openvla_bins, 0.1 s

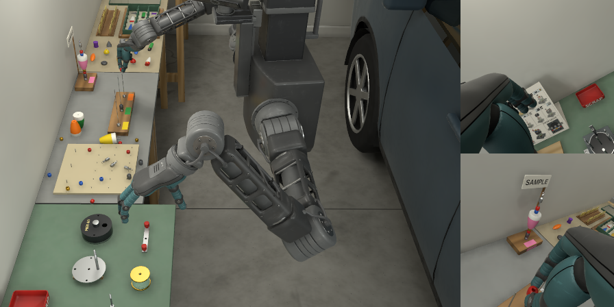R -424 -336 2162, -23 81 53, -53 -56 63, 1, tips 15 36 125, 16 60 126, 7 44 70, -10 40 62. L -159 112 1148, -4 76 65, 99 -7 14, 96, tips 15 12 123, 21 -106 124, 4 -106 125, -13 -107 122. Base. Camera 1389, 4 -76 -65

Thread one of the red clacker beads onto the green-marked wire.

128 128 128 128 128 128 0 128 128 128 128 128 128 128 128 128 128 128 128 128 128 128 128 128 128 255 128 128 128 128 128 128 128 128 128 128 128 128 128 128 128
